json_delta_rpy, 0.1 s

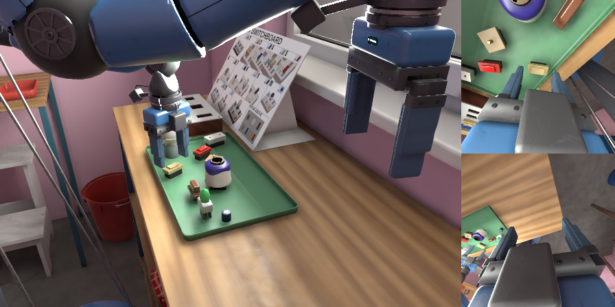R 570 -295 279, 0 0 -100, 0 -100 0, 94. L 340 144 56, 0 0 -100, -80 -60 0, 59. Base. Camera 356 -625 457, 14 87 -46, 99 -17 -2

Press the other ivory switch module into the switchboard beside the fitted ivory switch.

{}
